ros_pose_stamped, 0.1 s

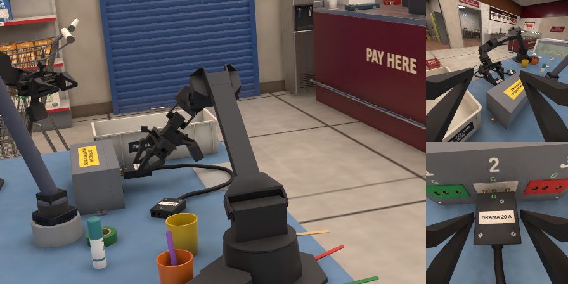R 305 51 49, -55 44 -71, 62 78 0, 66. L 308 295 241, 7 -99 -9, -100 -8 1, 66. Camera -711 -997 522, 75 60 -28, 60 -80 -8
right_pose: {position: {x: 0.3050, y: 0.0507, z: 0.0493}, orientation: {x: -0.304, y: -0.873, z: -0.125, w: 0.361}}
right_gripper: {position: 0.0660}
left_pose: {position: {x: 0.3079, y: 0.2948, z: 0.2414}, orientation: {x: 0.545, y: -0.500, z: 0.491, w: 0.460}}
left_gripper: {position: 0.0660}

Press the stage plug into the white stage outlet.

right_pose: {position: {x: 0.3055, y: 0.0495, z: 0.0594}, orientation: {x: -0.306, y: -0.871, z: -0.119, w: 0.366}}
left_pose: {position: {x: 0.3083, y: 0.2879, z: 0.2396}, orientation: {x: 0.527, y: -0.525, z: 0.487, w: 0.458}}
